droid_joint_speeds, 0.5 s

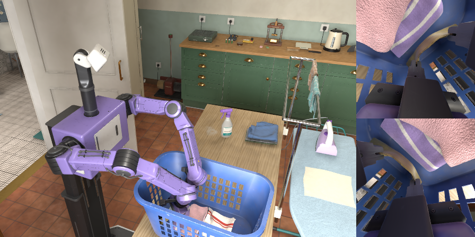R joints 103 -7 27 69 4 -73 -2, 453 -38 878, -44 4 -90, 71 -60 -37, 2. L joints 100 5 36 73 -12 -76 2, 454 74 878, -44 -2 -90, -73 -57 37, 2. Torso joints 841. Base. Camera 881 -917 2032, -34 78 -53, 92 39 -1

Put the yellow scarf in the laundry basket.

[-0.26, -0.07, -0.05, -0.43, 0.00, -0.10, -0.04, 1.00, -0.22, -0.12, -0.02, -0.42, 0.01, -0.07, -0.10, 1.00, 0.000, 0.000, 0.000, 0.000]
